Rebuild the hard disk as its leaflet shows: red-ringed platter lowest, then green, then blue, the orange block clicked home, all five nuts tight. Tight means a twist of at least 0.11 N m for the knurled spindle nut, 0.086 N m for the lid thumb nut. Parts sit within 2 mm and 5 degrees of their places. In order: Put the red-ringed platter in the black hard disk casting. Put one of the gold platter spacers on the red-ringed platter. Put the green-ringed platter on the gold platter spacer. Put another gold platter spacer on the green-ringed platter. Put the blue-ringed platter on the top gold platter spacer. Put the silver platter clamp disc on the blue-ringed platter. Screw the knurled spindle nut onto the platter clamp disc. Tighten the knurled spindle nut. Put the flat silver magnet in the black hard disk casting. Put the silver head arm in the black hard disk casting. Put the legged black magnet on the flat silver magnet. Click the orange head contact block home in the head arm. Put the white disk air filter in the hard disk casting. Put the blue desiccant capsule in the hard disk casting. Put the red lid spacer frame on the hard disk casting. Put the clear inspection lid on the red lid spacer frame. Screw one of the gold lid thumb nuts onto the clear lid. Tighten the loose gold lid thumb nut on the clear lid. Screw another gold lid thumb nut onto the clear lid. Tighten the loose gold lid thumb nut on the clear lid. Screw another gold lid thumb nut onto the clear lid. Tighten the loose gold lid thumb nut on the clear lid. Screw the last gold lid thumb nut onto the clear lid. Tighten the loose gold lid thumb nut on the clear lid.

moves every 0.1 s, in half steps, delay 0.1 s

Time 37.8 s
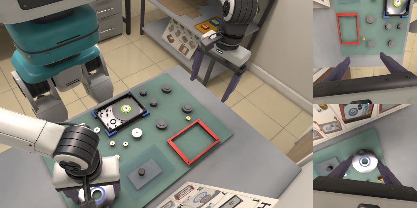C551 R475654294500600500401500485094e404565309 L554628370500600500429500570112e545561445

R514454572500484500500
R517482592502482501500e514474509
R520496602502480501500
R520496604500478500500
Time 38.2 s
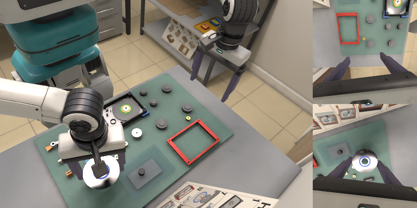C551 R478645309500600500403500474094e405559310 L554627370500600500429500570112e545561445

R520494604500478500500
R520494602502478501500
R520496602502478501500
R520498602502478501500
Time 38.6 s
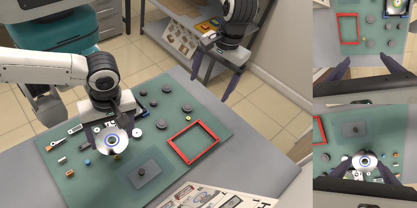C551 R482643332500600500409500459094e412556313 L554627370500600500429500570112e545561445

R520496602500478500500
R520498602500478500500
R518504591501482498500e546496532
R515512575503486499500e540500531
